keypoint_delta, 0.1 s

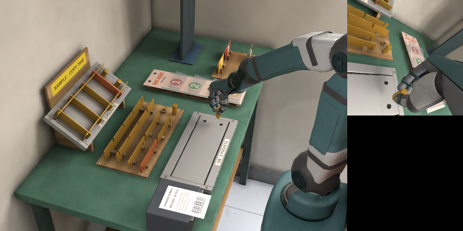R 137 848 1086, -1 100 1, -49 -1 87, 7, tips 15 37 123, 21 58 125, 4 60 125. Camera 926, 0 63 78, 100 0 0

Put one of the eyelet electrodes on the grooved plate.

R510510498498500504506500491t501511496i499493497m500493497
